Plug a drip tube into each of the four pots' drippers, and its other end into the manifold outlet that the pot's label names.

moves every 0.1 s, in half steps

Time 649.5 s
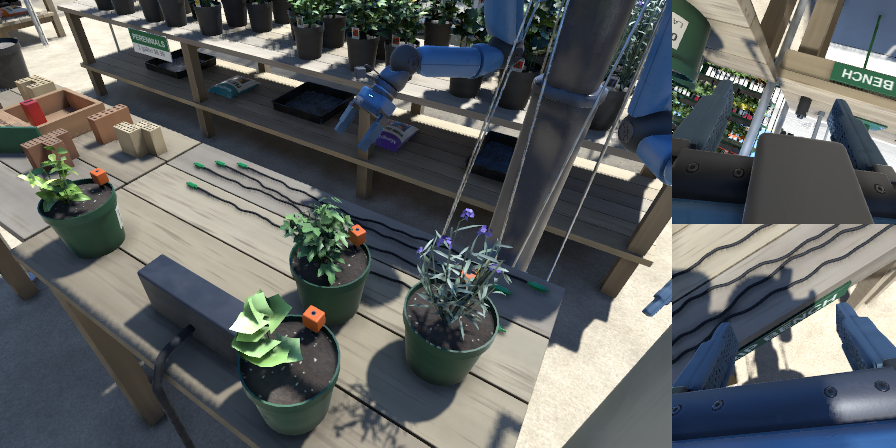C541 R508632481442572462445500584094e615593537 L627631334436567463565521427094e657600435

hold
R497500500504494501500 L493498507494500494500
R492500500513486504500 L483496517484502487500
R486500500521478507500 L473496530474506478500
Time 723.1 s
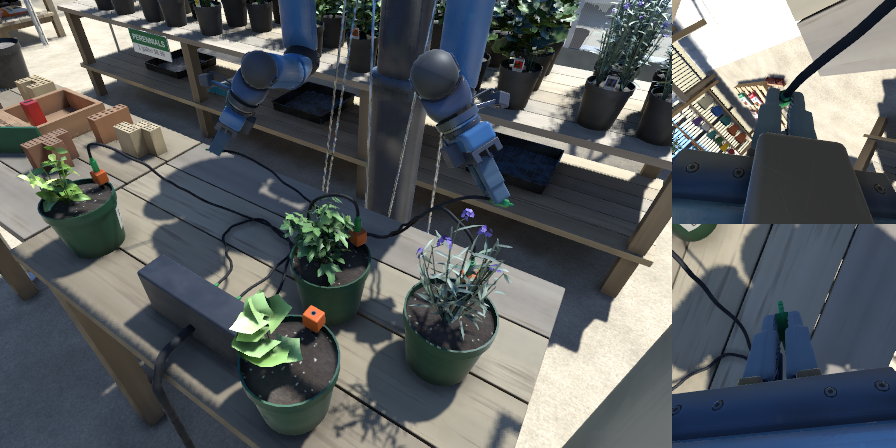C541 R428627460444583501501499600011e476600536 L567605386549576458486554583011e568600475

R494480404500462506500 L402450457476504538500
R494488404500462503500 L401462450478506543500
R495496402501460501500 L398476444482504544500
R496502404501460501500 L395490441486504545500
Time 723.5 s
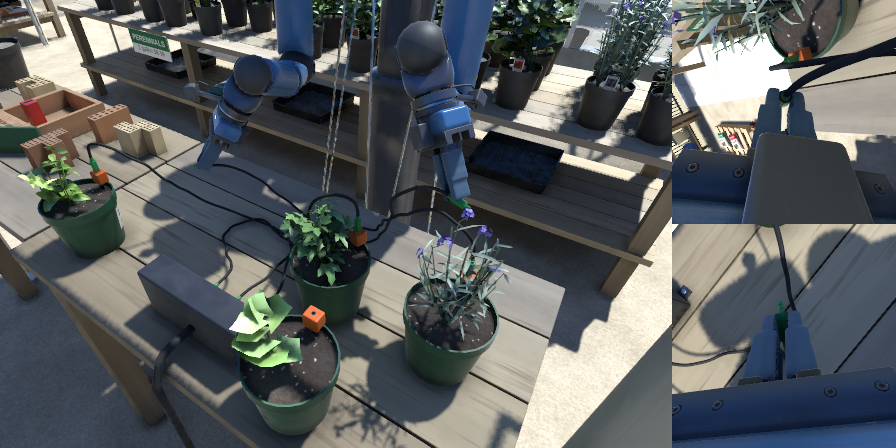C541 R426625438444581486472498596011e474600523 L545598375523580445471560575011e563600463

R498508405501462501500 L396504437490502550500
R499516407503462503500 L399516437496502552500
R502526409504464501500 L403528438502500552500
R504534414504466499500 L405536440503500551500
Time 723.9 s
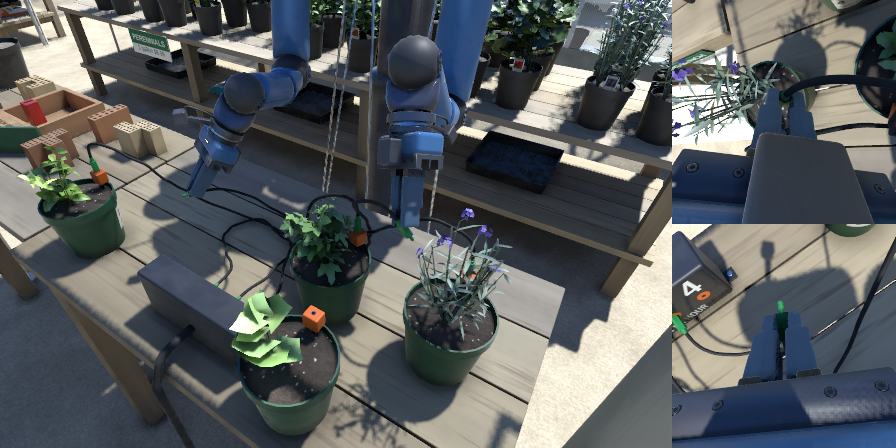C541 R426629418448581473447494585011e471599511 L524603361493582444451546574011e558599454

R504544419504468499500 L408540440506498551500
R504552422507468499500 L410540443509498551500
R507558428508470497500 L420536450510498547500
R507564433508474497500 L429534455509498542500
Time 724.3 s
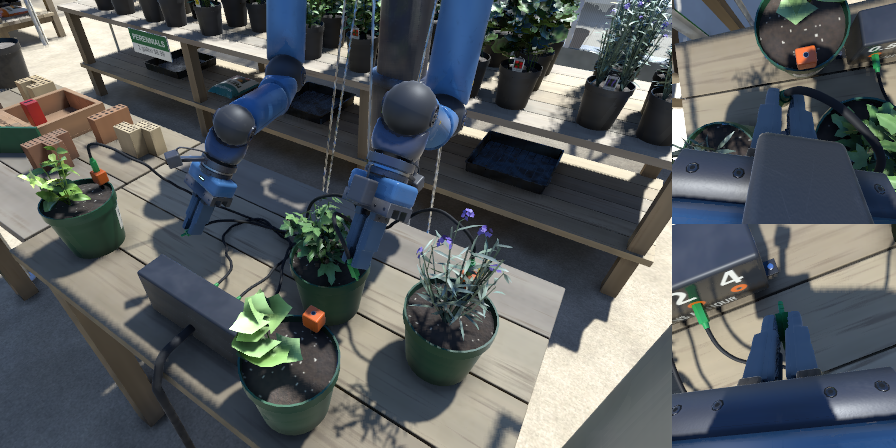C541 R427641401456584467429490570011e469597500 L505611350465579449438521575011e555598447

R507566439507474499500 L439530462509498537500
R508564443507476499500 L452524469507498530500
R507552459504482499500 L459520473506498525500
R505536472503486497500 L467518479507498521500
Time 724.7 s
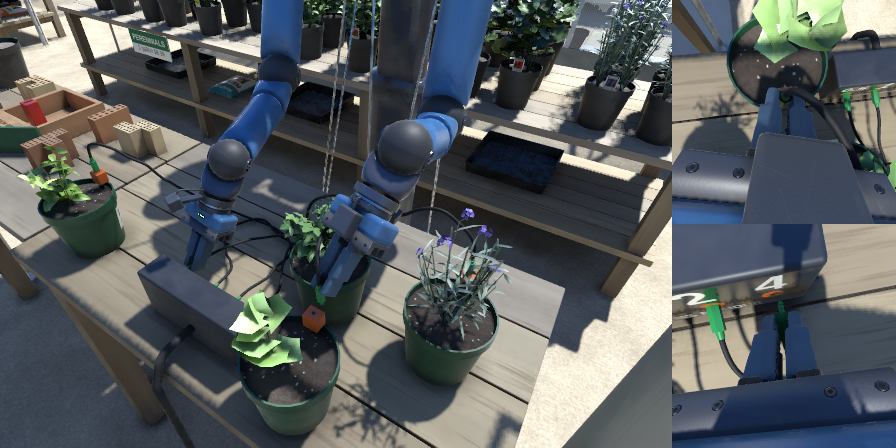C541 R429653390462586465419488557011e467592489 L494616343449572453434503575011e554597442

R503520489501492499500 L482508487504498513500
hold
hold
hold
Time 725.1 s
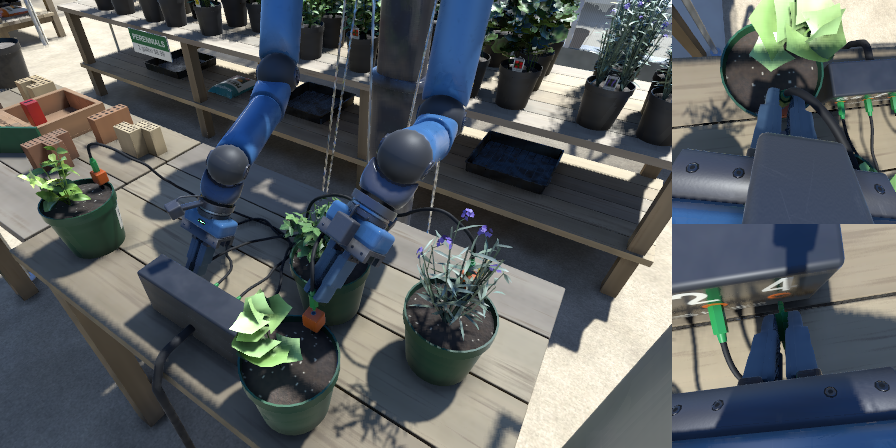C541 R429655389464586464417488555011e466592487 L493617342447571453434500575011e554596441

R500500500
hold
L499506501
L497514503
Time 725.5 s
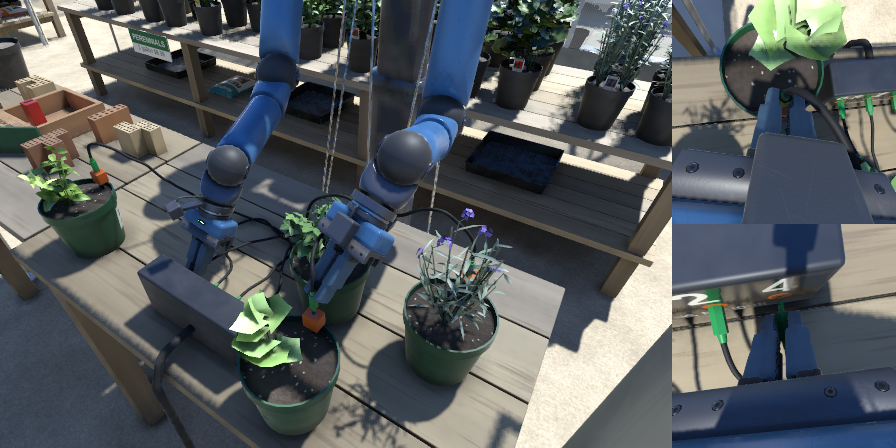C541 R429655388464586464417488555011e466591487 L493618343447571453434500575011e554596441

L497516503
L499510501499502499500
L499508501
L500510500500500500500
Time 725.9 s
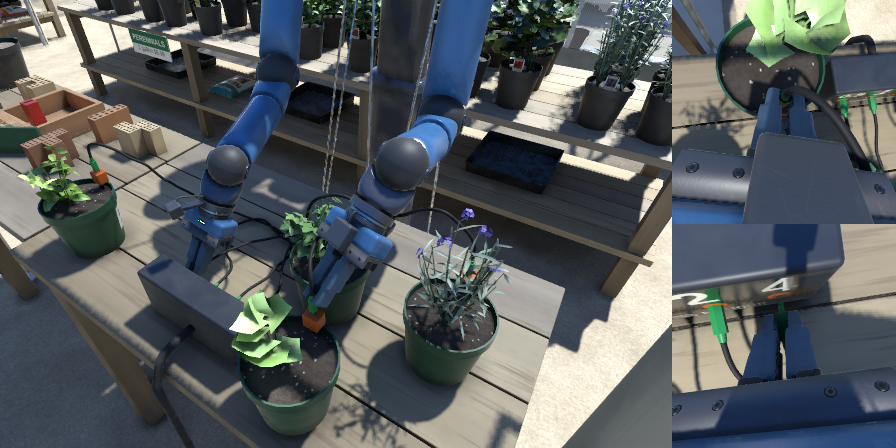C541 R429655388464586464417488555011e466591487 L492620343447571453434501575011e554597442

L500510500
R500500500
L500508500
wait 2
L500520500
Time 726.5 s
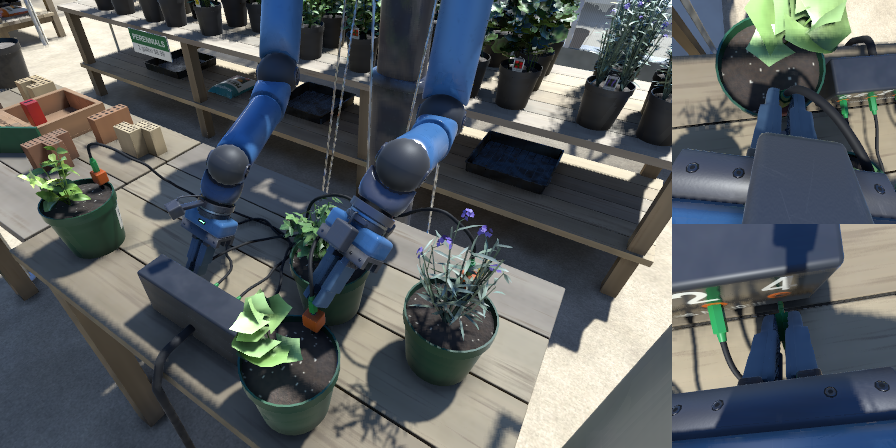C541 R429655389464586464417488555011e466591487 L492621343447570453434500575011e554597442

L500532500
L500538500
L500546500
L500548500
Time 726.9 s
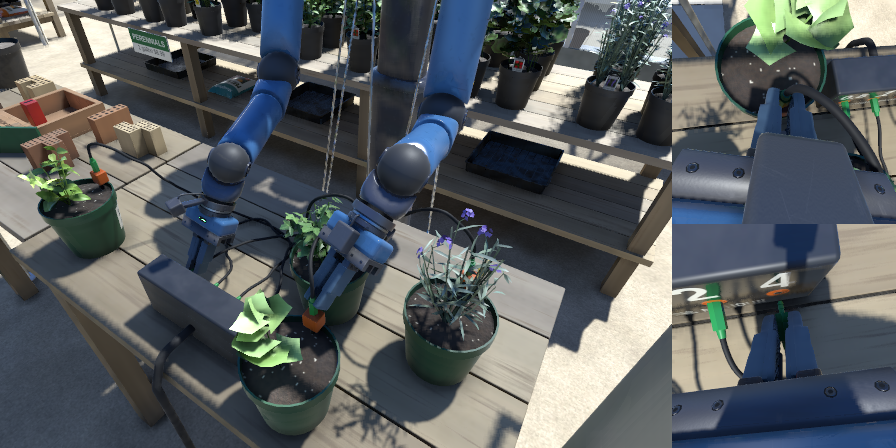C541 R429654389463586464417488555011e466591487 L493622343445568451434501575011e554597443

L500542500
hold
L499538501
L499522501
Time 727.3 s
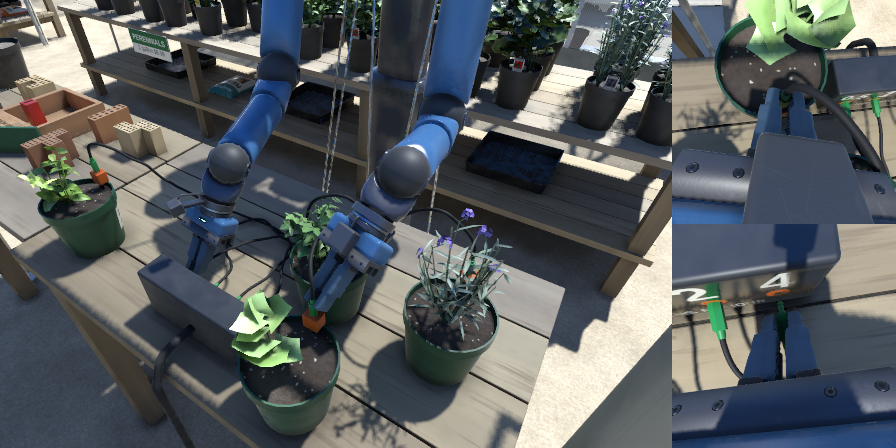C541 R429654389463586464417488555011e466591487 L493623343445568451434501575011e555597443

L499504501
L499496501
L499490501
hold
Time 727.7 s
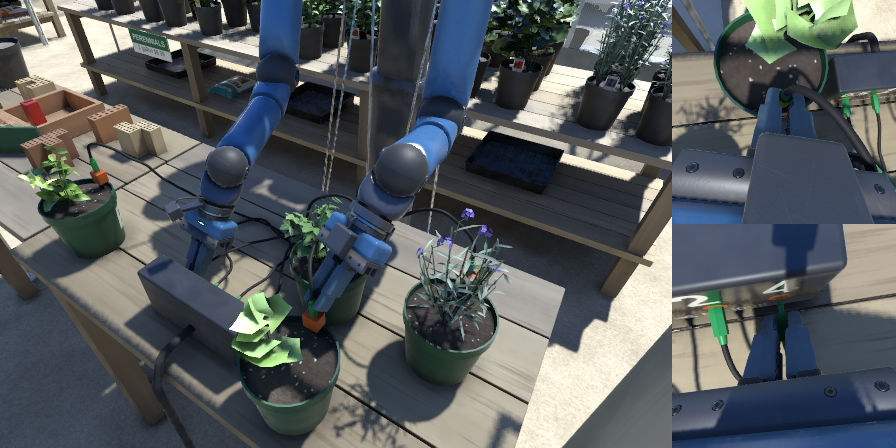C541 R429655388464586464417488555011e466592487 L492622343447571454434500575011e554597442

hold
hold
hold
R497500500 L499496501500500500511
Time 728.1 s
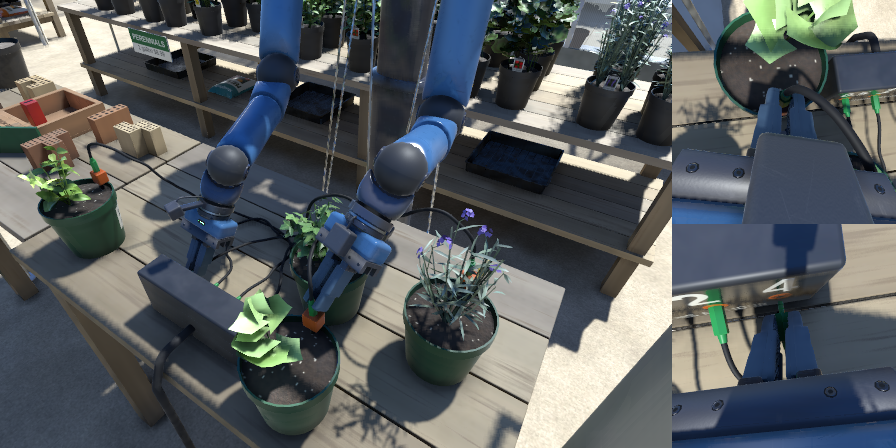C541 R429655388464586464417488555011e466592487 L492622343448572454434500575011e554597442

R496500499 L499500501
R496500499 L501502501
R496500496
R493500490
